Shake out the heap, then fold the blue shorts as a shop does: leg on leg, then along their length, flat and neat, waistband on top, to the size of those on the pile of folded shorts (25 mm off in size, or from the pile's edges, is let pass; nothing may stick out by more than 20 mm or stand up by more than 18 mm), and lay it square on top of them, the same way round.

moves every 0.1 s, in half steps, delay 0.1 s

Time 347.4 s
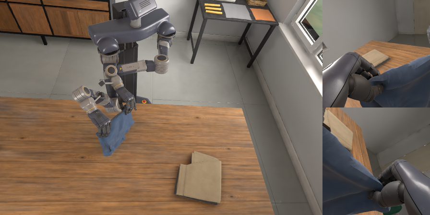C554 R460749378510591459583470453003t517536626i522554627m503553626r489544620l472548610e460770441 L480749415504586449417531546005t514465624i521444627m500446626r487450622l472412610e528715484

B517498515
B517499516
B517499515
B516499515
B516499515
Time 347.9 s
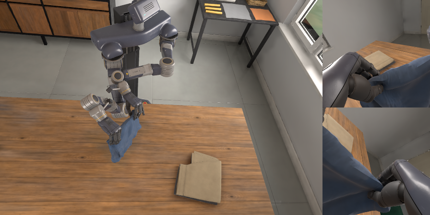C554 R474749369513591460586470458003t518536626i522554627m503553626r489544620l472548610e470770432 L493749407507586449414531541005t514465624i521444627m500446626r487450622l472412610e536715479

B516499515
B516499514
B516499514
B516499514
B515499514
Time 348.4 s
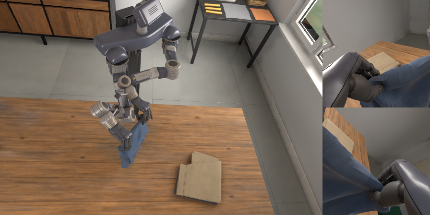C554 R489749362515591461588470463002t518536625i522554627m503553626r489544620l472548610e481770424 L505749401510586450412531536005t514464624i521444627m500446626r487450622l472412610e544715474

B515499514
B515499514
B514499513
B514499513
B514499513
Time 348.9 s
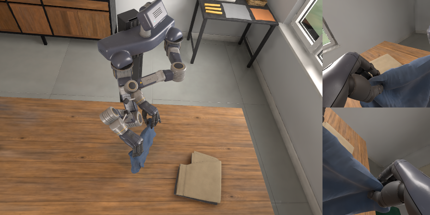C554 R503749355517591461590470468002t518536625i522554627m503553626r489544620l472548610e492770417 L517749395513586450410531531005t514464624i521444627m500446626r487450622l472412610e552715471

B513499512
B513499512
B513499512
B513499512
B512499511
